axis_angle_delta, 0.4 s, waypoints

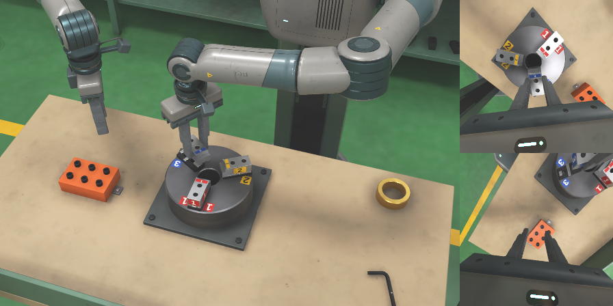R 544 -406 188, -1 1 -100, 87 50 0, 44. L 525 -182 147, 0 1 -100, 79 -61 0, 32. Base. Camera 1361 171 1137, -63 -20 -75, -30 95 -1

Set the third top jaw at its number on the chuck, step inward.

right position: 0.4 -3.9 0.5; rotation: -0.97 -0.22 -0.05 0.5
left position: -1.0 -2.1 -2.4; rotation: -0.06 -0.02 1.00 7.1; gripper: 2.1
base: 0.0 0.0 0.0
